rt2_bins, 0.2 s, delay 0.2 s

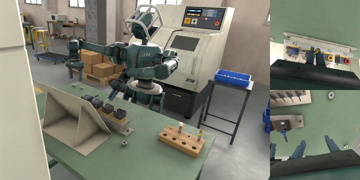R 439 -313 182, 0 -1 -100, 0 -100 1, 66. L 416 -56 87, 75 -16 -64, 21 98 0, 8. Base. Camera 1327 496 631, -84 -35 -41, -41 91 6

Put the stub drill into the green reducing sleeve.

0 128 128 128 128 128 128 103 132 128 127 129 128 128 255 128 128 128
